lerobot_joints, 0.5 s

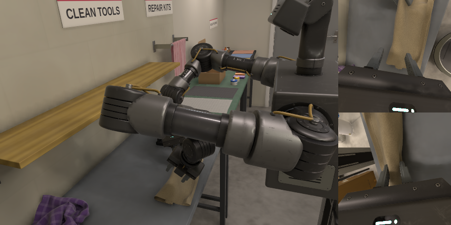R joints 103 15 -125 96 -41 33 -92, 462 -67 47, -36 30 -88, 93 1 -38, 26. L joints 104 13 -116 143 -67 -47 -60, 428 80 92, 51 -33 -79, -84 -1 -54, 56. Torso joints 735. Base. Camera 128 759 637, 38 -84 -38, -92 -38 -8
{"right_j1.pos": 102.5, "right_j2.pos": 14.6, "right_j3.pos": -125.0, "right_j4.pos": 95.5, "right_j5.pos": -41.5, "right_j6.pos": 33.1, "right_j7.pos": -91.5, "right_grip.pos": 24, "left_j1.pos": 103.5, "left_j2.pos": 13.4, "left_j3.pos": -116.4, "left_j4.pos": 142.8, "left_j5.pos": -66.9, "left_j6.pos": -47.2, "left_j7.pos": -59.8, "left_grip.pos": 51, "t1.pos": 735.2, "forward.pos": 0.0, "left.pos": 0.0, "turn_left.pos": 0.0}

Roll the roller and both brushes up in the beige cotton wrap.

{"right_j1.pos": 100.4, "right_j2.pos": 11.6, "right_j3.pos": -126.5, "right_j4.pos": 85.8, "right_j5.pos": -43.6, "right_j6.pos": 47.9, "right_j7.pos": -94.1, "right_grip.pos": 20, "left_j1.pos": 104.2, "left_j2.pos": 9.3, "left_j3.pos": -119.1, "left_j4.pos": 143.1, "left_j5.pos": -69.3, "left_j6.pos": -50.4, "left_j7.pos": -53.9, "left_grip.pos": 51, "t1.pos": 735.3, "forward.pos": 0.0, "left.pos": 0.0, "turn_left.pos": 0.0}
